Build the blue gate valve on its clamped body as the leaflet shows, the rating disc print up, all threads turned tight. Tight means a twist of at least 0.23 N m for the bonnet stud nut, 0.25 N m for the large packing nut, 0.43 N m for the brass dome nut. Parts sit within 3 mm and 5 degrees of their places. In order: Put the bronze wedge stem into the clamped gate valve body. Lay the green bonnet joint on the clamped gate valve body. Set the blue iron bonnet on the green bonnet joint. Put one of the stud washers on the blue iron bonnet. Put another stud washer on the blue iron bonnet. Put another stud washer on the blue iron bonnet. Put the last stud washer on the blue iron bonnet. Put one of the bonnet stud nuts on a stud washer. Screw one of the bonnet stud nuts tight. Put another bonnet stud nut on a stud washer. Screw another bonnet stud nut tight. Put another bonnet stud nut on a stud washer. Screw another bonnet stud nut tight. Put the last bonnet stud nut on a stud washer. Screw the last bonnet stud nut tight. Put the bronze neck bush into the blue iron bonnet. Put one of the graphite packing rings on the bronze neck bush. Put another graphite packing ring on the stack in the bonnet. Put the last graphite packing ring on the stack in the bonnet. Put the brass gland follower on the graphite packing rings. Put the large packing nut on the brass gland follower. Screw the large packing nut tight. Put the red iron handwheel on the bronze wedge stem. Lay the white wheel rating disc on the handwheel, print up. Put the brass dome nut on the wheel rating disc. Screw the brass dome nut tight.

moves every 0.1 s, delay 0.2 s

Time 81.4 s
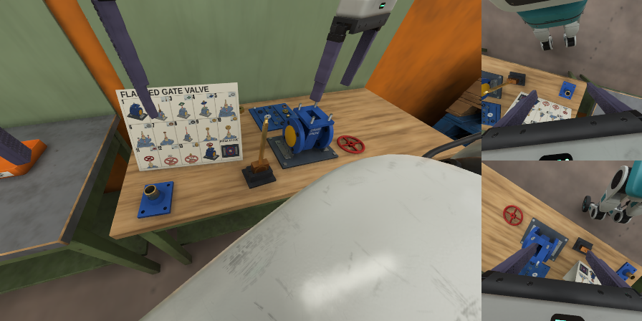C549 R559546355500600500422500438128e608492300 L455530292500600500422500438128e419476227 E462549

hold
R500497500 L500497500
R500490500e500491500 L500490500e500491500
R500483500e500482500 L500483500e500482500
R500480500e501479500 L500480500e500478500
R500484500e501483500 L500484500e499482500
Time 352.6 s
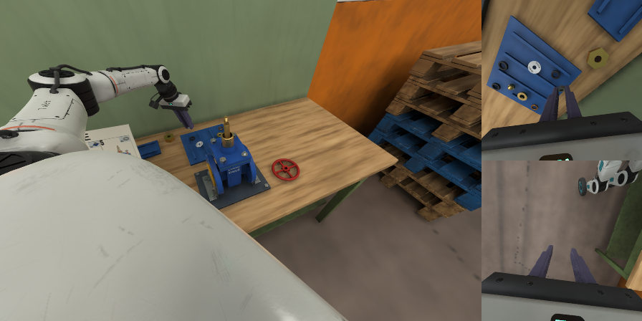C549 R665551199500600500455500589046e601490159 L437620414516597517406510534016e409538331 E540549

L517501499506518499500
L517501499505517498500
L517501498505517498500
L517501498506517498500
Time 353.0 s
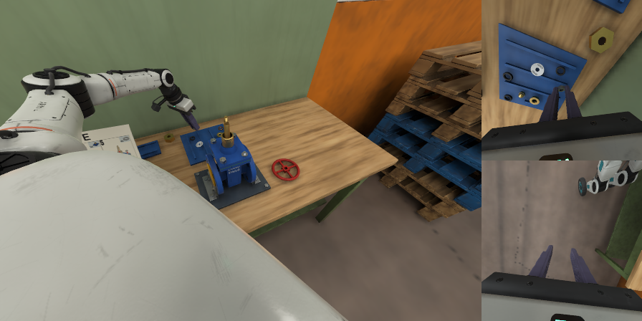C549 R665551199500600500455500589046e601490159 L444621414521595521419506558016e408538330 E540549

L517503498506517498500
L516508499505516497500
L514514498504514497500
L509519499503509499500
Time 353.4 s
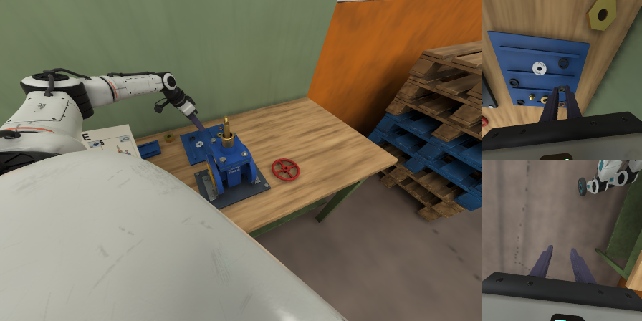C549 R665551199500600500455500589046e601490159 L452622413529593522437502577016e407539330 E540549

L503520500
L500514500
L499505500500500500512
hold
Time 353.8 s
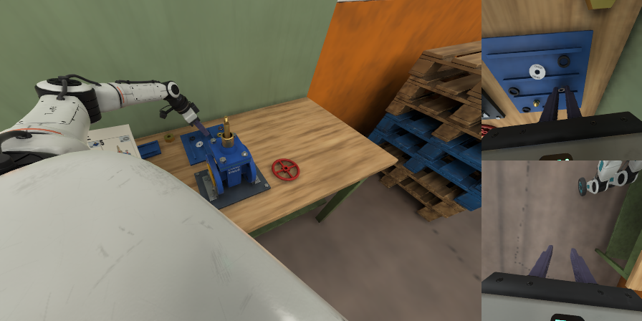C549 R665551199500600500455500589046e601490159 L456629413535591521448500585016e410542331 E540549

hold
hold
hold
hold
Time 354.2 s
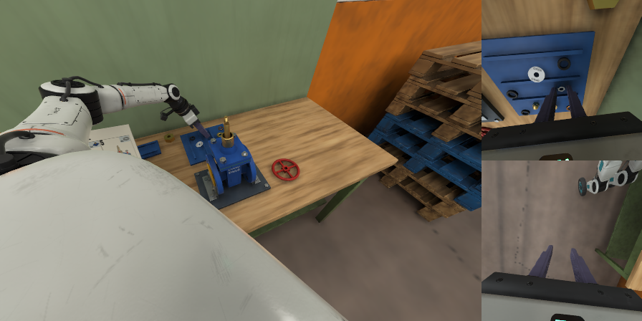C549 R665551199500600500455500589046e601490159 L456631413535591521448500586028e410543331 E540549

L500500499497500505500e508496505
L499500499494500510500
L499500499493500512500
L497502499492500513500
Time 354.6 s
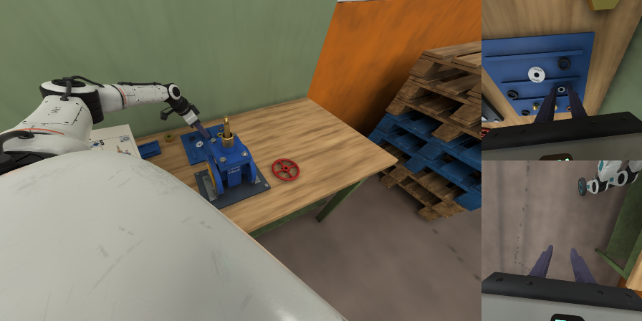C549 R665551199500600500455500589046e602490159 L456631412532593520448500585028e411542332 E540549

L497502499493500513500
L498502499493500512500
L498503499493500512500
L498503499493500511500
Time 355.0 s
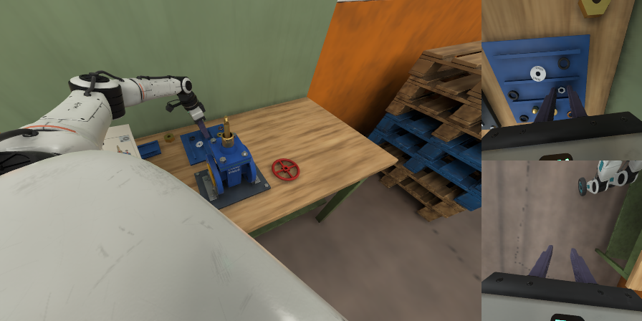C549 R665551199500600500455500589046e601489159 L455631412515599509448500586028e422542338 E540549

L499502499496500507500
L500500500499500503500
hold
hold
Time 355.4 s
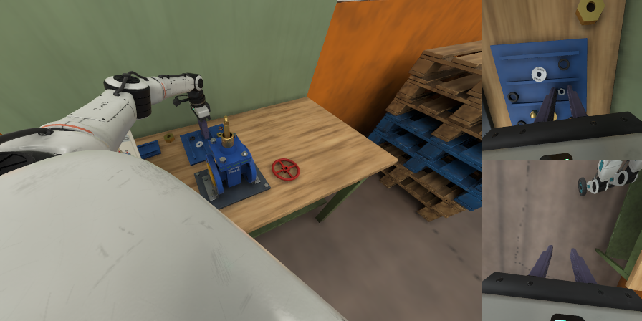C549 R665551199500600500455500589046e601489159 L454632411501600500448501586028e435544342 E540549

L500501500500500500483
hold
hold
hold
hold
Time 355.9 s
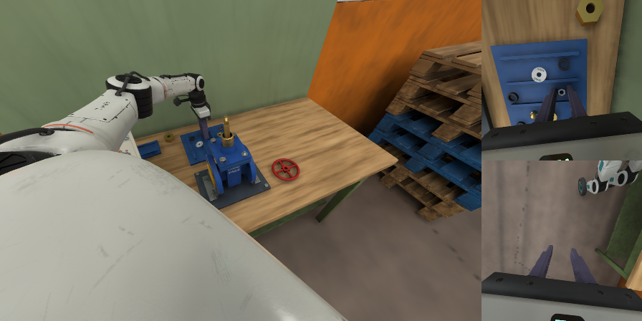C549 R665551199500600500455500589046e601490159 L454632411500600500448500586028e436544342 E540549

hold
hold
L500500500500500500494
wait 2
L500493500
L501485499
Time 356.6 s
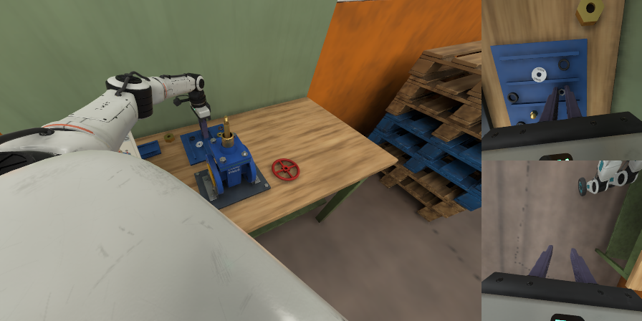C549 R665551199500600500455500589046e601490159 L454632411500600500448500586016e436544342 E540549

L503476495500498500500
L507469488500495500500
L513465479500491500500
L519465470499488500500e473480491
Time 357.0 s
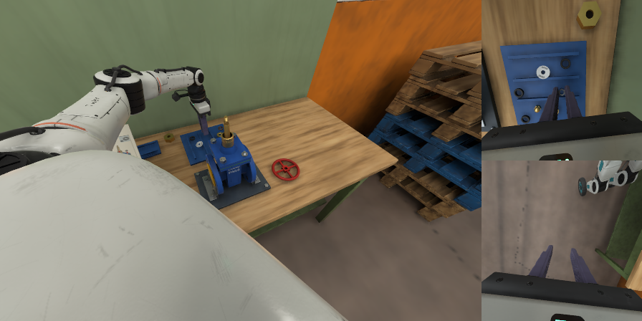C549 R665551199500600500455500589046e601490159 L455624410499600500446499584016e432541341 E540549

L523467464499486500500e477483492
L525469461499485500500e483488492
L524470461499485500500e487491494
L524470462498485499500
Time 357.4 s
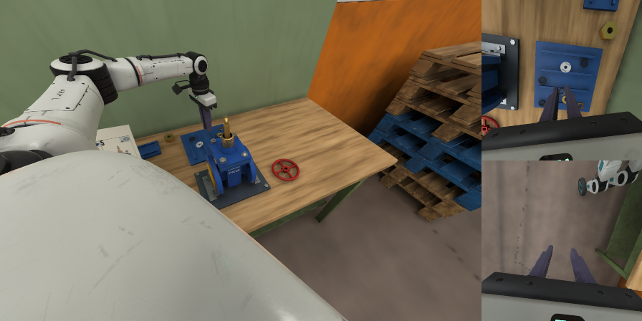C549 R665551199500600500455500589046e601490159 L464610397499600501432499573016e420533337 E540549

L523467464498484499500
L522463466498484500500
L520459469499484500500
L519457471499485500500
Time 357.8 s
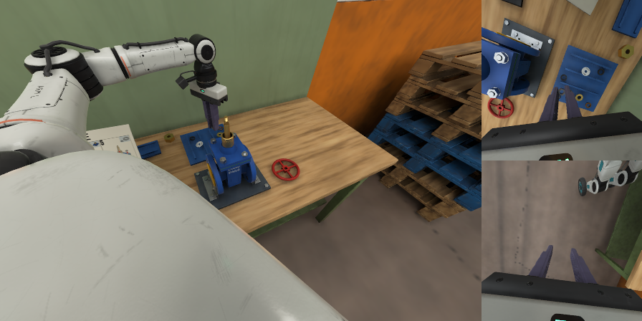C549 R665551199500600500455500589046e601490159 L474595381500600501416499555016e415530335 E540549

L518456473499485500500
L518456473498485500500e510483503
L519457472498485500500
L519458472499484500500
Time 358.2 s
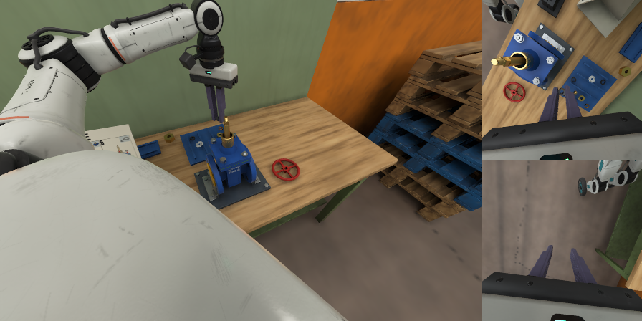C549 R665551199500600500455500589046e601490159 L482577369500600501406499534016e416526335 E540549

L520460470500484500500
L521462467499485500500
L523465465499485500500e519476501
L524469464499485500500e517469497
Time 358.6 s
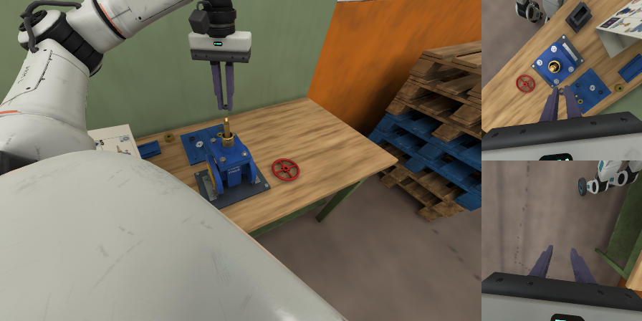C549 R665551199500600500455500589046e601489159 L490558356500600501401500511016e422518337 E540549

L522478466499483500500e514470495
L519492469500482499500e512481497
L514517478500483499500e504497500
L508538488499484499500
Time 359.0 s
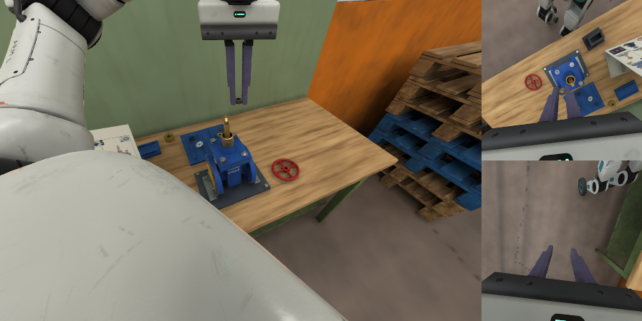C549 R665551199500600500455500589046e601489159 L499547343499600500400499490016e429506336 E540549

L504548495499487499500
L502547498499491500500
L501538499
L500526499500499499500
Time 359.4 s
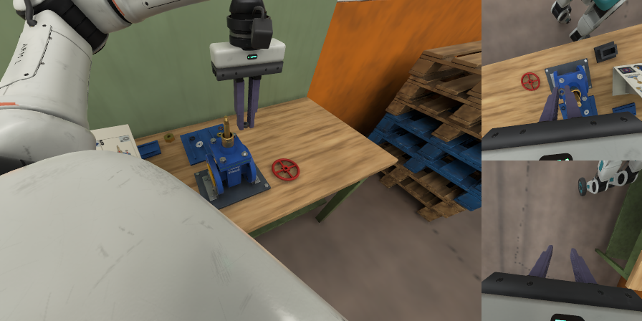C549 R665551199500600500455500589046e601490159 L504563336500600500406500466016e430508337 E540549

L499514500
hold
L500500500
hold
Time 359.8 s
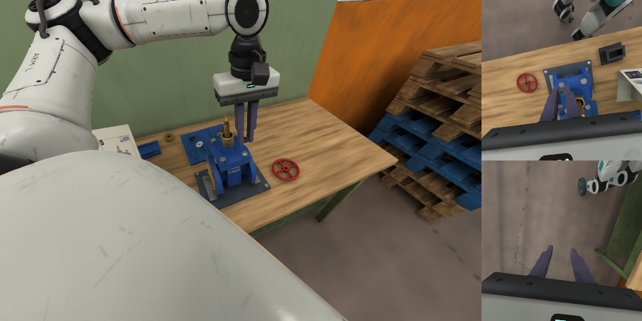C549 R665551199500600500455500589046e601490159 L504573336500600500407500464016e429513338 E540549

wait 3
L500505500
L500512500
L500518500
L500520500501500500500
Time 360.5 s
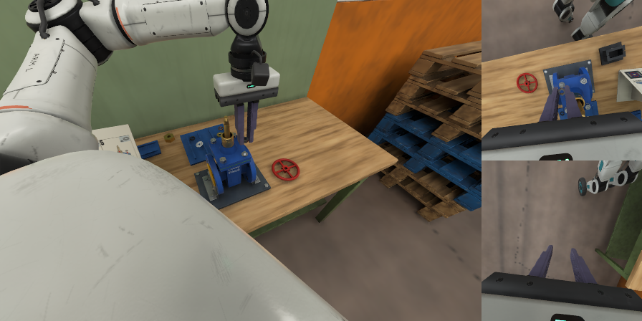C549 R665551199500600500455500589046e601490159 L504573336500600500407500464016e429513338 E540549

L499518500e500501500
L500513500e500501500
L500508500
L500505500
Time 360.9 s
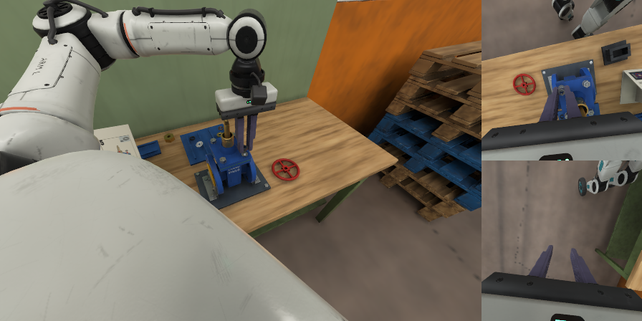C549 R665551199500600500455500589046e601490159 L503582336500600500407500464016e428516339 E540549

L500503500
L500502500
hold
hold
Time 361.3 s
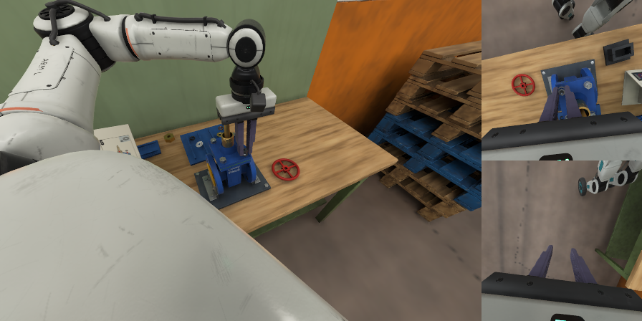C549 R665551199500600500455500589046e601490159 L504584336500600500407500464016e428516339 E540549

L500500500500522501500
L499500499500544501500
L499500500500552500500e499502500
L499500500499552500500
